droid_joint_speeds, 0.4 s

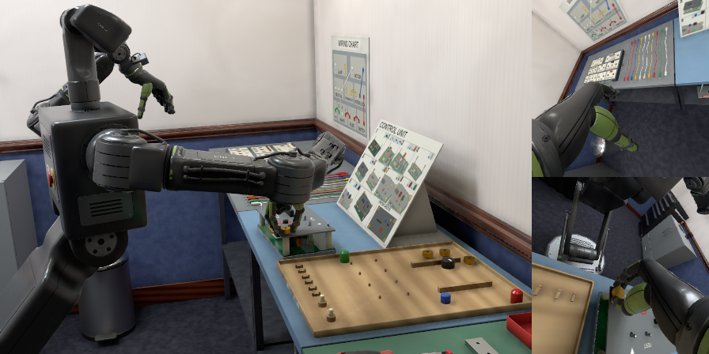R joints 79 22 -82 71 117 -96 -100, 450 -64 84, 0 4 -100, -86 51 2, 17, tips 14 30 124, 24 61 125, 7 64 125, -10 43 56, -22 42 51. L joints 110 104 -66 117 86 -99 30, 300 501 321, -1 0 -100, -94 -35 1, 96, tips 15 12 123, 21 -106 124, 4 -106 125, -13 -107 122, -28 -104 102. Torso joints 358. Base. Camera -176 -1339 579, 40 88 -25, 90 -42 -5

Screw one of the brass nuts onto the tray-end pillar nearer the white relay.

[-0.08, 0.66, -0.04, 0.93, -0.34, 1.32, 1.93, 0.97, 0.000, 0.000, 0.000, 0.000, 0.000, 0.000, 0.000, 0.000, 0.000, 0.000, 0.000, 0.000, 0.000, 0.000, 0.000, 0.00, 0.00, -0.01, 0.00, 0.00, 0.01, -0.01, 0.00, 0.000, 0.000, 0.000, 0.000, 0.000, 0.000, 0.000, 0.000, 0.000, 0.000, 0.000, 0.000, 0.000, 0.000, 0.000, 0.001, 0.000, 0.000, 0.000]
